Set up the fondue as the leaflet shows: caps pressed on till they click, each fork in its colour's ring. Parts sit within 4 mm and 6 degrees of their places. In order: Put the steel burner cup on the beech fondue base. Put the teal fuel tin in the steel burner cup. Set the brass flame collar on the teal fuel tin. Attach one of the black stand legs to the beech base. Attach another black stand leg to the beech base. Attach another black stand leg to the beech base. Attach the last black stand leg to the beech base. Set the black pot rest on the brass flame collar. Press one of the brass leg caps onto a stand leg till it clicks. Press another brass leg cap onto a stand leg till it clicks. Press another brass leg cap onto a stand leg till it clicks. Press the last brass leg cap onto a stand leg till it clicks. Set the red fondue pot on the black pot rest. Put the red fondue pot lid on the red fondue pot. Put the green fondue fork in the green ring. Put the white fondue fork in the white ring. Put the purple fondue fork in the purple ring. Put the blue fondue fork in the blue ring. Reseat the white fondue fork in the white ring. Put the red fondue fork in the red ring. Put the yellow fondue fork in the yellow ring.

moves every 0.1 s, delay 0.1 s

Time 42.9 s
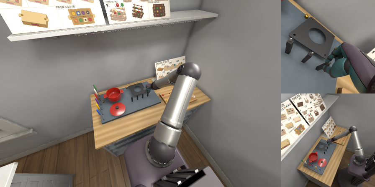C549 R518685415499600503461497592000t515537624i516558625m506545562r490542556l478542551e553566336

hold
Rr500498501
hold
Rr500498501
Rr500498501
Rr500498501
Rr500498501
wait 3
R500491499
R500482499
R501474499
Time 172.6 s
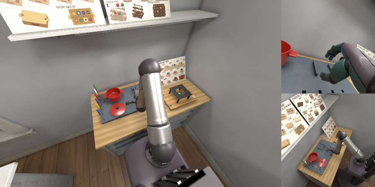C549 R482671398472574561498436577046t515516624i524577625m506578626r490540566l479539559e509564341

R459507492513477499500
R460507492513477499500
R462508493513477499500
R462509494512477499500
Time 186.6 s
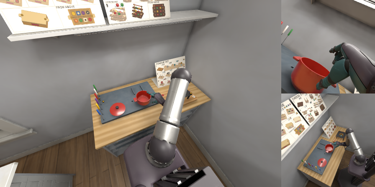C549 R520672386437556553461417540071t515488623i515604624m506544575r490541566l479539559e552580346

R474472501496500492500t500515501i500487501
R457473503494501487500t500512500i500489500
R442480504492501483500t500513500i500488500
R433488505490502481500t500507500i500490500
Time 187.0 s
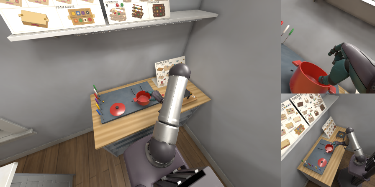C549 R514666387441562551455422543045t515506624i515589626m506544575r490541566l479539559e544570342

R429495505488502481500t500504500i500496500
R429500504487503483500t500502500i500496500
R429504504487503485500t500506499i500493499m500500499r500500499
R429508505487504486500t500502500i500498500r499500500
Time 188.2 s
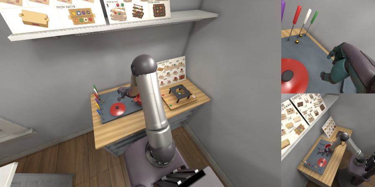C549 R449673393476596517438471573029t515517624i515577625m506544575r490540566l479539559e502554330

R434518507483504503500
R435519507482503505500
R437521508482502507500
R439523508482502509500
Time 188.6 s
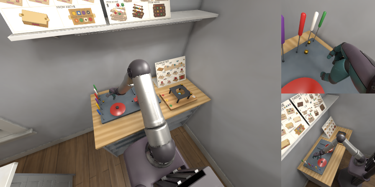C549 R427679394474597499441485580029t515517624i515577625m506544575r490540566l479539559e498564337

R447525508483502509500
R458526507486502508500
R472522505491501506500
R486514503495501504500
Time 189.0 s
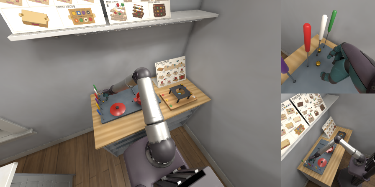C549 R409687396466592482444496583029t515517624i515577625m506544575r490540566l479539559e502584350

R495506501
hold
R500499499500500501500
hold
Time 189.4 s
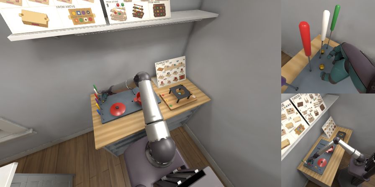C549 R405691396463590478444498583029t515517624i515577625m506544575r490540566l479539559e503591353

hold
hold
R499508498t500505500i500496500
R497516497
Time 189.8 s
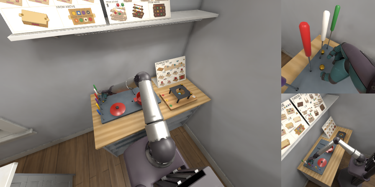C549 R404691396463590478444498583029t515517624i515577625m506544575r490540566l479539559e503591354

R495520496i500496500
R495518496t500503500i500496500
R496512497t500503500i500496500
R498508497
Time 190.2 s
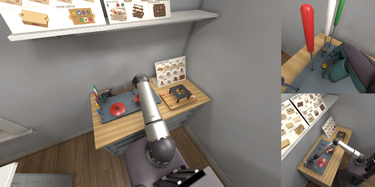C549 R403697395463590478444498583021t515522624i516572625m506544575r490540566l479539559e500595354

Rt500503500i499496500
R500501499t500503500i499496500
Rt500503500i500496500
Rt500498500i500495500
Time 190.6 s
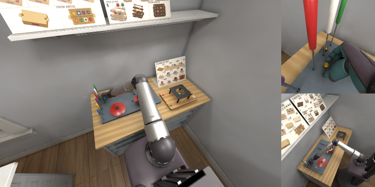C549 R402698395463590478444498583016t515525624i515568625m506544575r490540566l479539559e499596354

Ri500495500
Ri500496500
Ri500495500
Ri500495500
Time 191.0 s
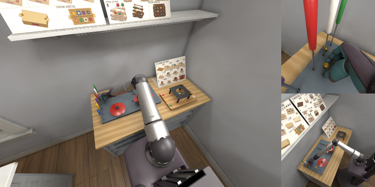C549 R402698395463590478444498583014t516524624i515563625m506544575r490540566l479539559e499596354

Ri501495500
Ri501495500
Ri501495500
Ri500495500
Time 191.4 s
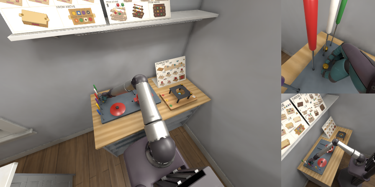C549 R402698395463590478444498583012t516524624i516557626m506544575r490540566l479539559e499596354

Ri500495500
Rt500504500i501496499m500500499r500500499
Rt500510498i502491496m500500497r500500497l500501498
Rt500512498i501491496l501500497
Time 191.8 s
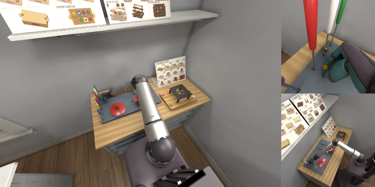C549 R402698395463590478444498583010t516524624i517553626m506544574r490540566l479539559e499596354

Rt500513497i501490496m500500497r500500497l501500497
R502499500t501512498m500500497r500500497l501500497
Rm500500497
Rm500500497r500500497l500500498
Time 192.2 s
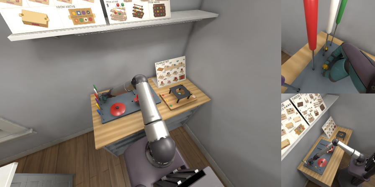C549 R402698395463590478444498583008t515526624i516553625m506544570r491540562l480539555e499596354

Rm500500497r500500497l500500498
hold
Rm500500497r499501497l500501498
hold
R503495500m500500497
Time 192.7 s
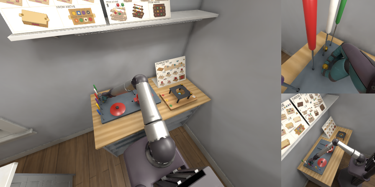C549 R402698395463590478444498583008t516526624i516553625m506544566r490541558l479540552e499596354

R506487502
R509480504t501510498m500501498r500501499l500501499
R510477504
R519480505500502500500
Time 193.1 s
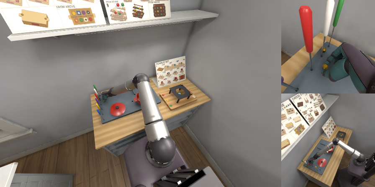C549 R404695396463590478444497583008t515526624i516553625m506545563r490541557l479541551e501594354

R534482506500506500500
R551484507500511500500r500501499l500501500
R564484508500515501500
R570485509500517501500
